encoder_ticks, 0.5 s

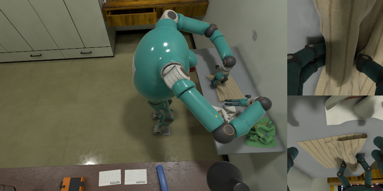R joints 55 73 -53 99 -71 66 29, 447 -234 903, -1 53 -85, -100 0 1, 119, tips 0 -69 145, 12 68 147, -12 67 147. L joints 78 21 -71 94 -109 90 100, 384 -51 850, 1 -1 -100, 97 23 1, 32, tips 0 32 145, 12 -16 146, -12 -17 147. Torso joints 483. Base. Camera -124 -741 1840, -3 53 -85, 100 -2 -5
2679,2877,1448,3173,1246,2799,2383,119,0,-69,145,12,68,147,-12,67,147,2937,2282,1237,3113,808,3075,3181,32,0,32,145,12,-16,146,-12,-17,147,483,0,0,2048

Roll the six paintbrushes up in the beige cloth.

2679,2877,1448,3173,1246,2799,2383,119,0,-69,145,12,67,147,-12,67,146,2937,2282,1237,3113,808,3075,3181,16,0,30,145,12,-15,146,-12,-15,146,483,0,0,2048
